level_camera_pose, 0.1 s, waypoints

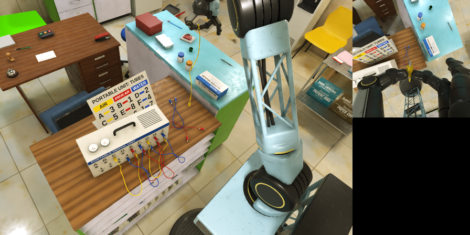R 170 622 996, -4 97 24, 97 -1 23, 6, tips 0 -19 158, 30 95 177, 0 10 160, -30 94 176. Base. Camera 1303, 8 80 59, 100 -9 0
R542656499496597524597499523006t500500500i500500500m500500500r500500500 B500500500

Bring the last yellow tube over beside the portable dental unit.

R542655497496597524597499523000t500504499m500490494r500501500
